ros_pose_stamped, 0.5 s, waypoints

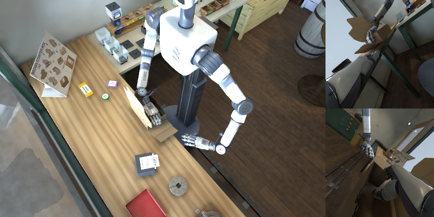R 299 71 827, 3 41 -91, 6 91 41, 46, tips 17 26 125, 21 82 126, 5 91 126, -12 91 121, -27 94 108. L 189 349 748, 22 -40 -89, -42 78 -46, 28, tips 56 -104 75, 26 -141 101, 5 -154 102, -18 -145 98, -40 -120 89. Base. Camera 759 661 2244, -33 -39 -86, -77 63 2
right_pose: {position: {x: 0.2993, y: 0.0711, z: 0.8270}, orientation: {x: 0.030, y: 0.977, z: 0.211, w: 0.007}}
right_gripper: {position: 0.0458}
right_thumb: {thumb_x: 0.0170, thumb_y: 0.0256, thumb_z: 0.1251}
right_index: {index_x: 0.0208, index_y: 0.0820, index_z: 0.1265}
right_middle: {middle_x: 0.0046, middle_y: 0.0909, middle_z: 0.1256}
right_ring: {ring_x: -0.0121, ring_y: 0.0913, ring_z: 0.1214}
right_little: {little_x: -0.0273, little_y: 0.0935, little_z: 0.1076}
left_pose: {position: {x: 0.1889, y: 0.3491, z: 0.7483}, orientation: {x: -0.239, y: 0.942, z: -0.228, w: 0.059}}
left_gripper: {position: 0.0283}
left_thumb: {thumb_x: 0.0558, thumb_y: -0.1038, thumb_z: 0.0746}
left_index: {index_x: 0.0265, index_y: -0.1406, index_z: 0.1006}
left_middle: {middle_x: 0.0047, middle_y: -0.1536, middle_z: 0.1019}
left_ring: {ring_x: -0.0175, ring_y: -0.1446, ring_z: 0.0977}
left_little: {little_x: -0.0396, little_y: -0.1202, little_z: 0.0886}
base: {forward: 0.0000, left: 0.0000, turn_left: 0.000}

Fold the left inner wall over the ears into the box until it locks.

right_pose: {position: {x: 0.2959, y: 0.0650, z: 0.8173}, orientation: {x: 0.030, y: 0.969, z: 0.246, w: 0.008}}
right_gripper: {position: 0.0261}
right_thumb: {thumb_x: 0.0154, thumb_y: 0.0268, thumb_z: 0.1235}
right_index: {index_x: 0.0208, index_y: 0.0693, index_z: 0.1247}
right_middle: {middle_x: 0.0036, middle_y: 0.0732, middle_z: 0.1248}
right_ring: {ring_x: -0.0121, ring_y: 0.0716, ring_z: 0.1216}
right_little: {little_x: -0.0280, little_y: 0.0904, little_z: 0.1083}
left_pose: {position: {x: 0.1894, y: 0.3495, z: 0.7484}, orientation: {x: -0.240, y: 0.942, z: -0.228, w: 0.058}}
left_gripper: {position: 0.0285}
left_thumb: {thumb_x: 0.0560, thumb_y: -0.1042, thumb_z: 0.0748}
left_index: {index_x: 0.0269, index_y: -0.1429, index_z: 0.0966}
left_middle: {middle_x: 0.0048, middle_y: -0.1536, middle_z: 0.1020}
left_ring: {ring_x: -0.0176, ring_y: -0.1447, ring_z: 0.0975}
left_little: {little_x: -0.0403, little_y: -0.1226, little_z: 0.0853}
base: {forward: 0.0000, left: -0.0001, turn_left: 0.000}
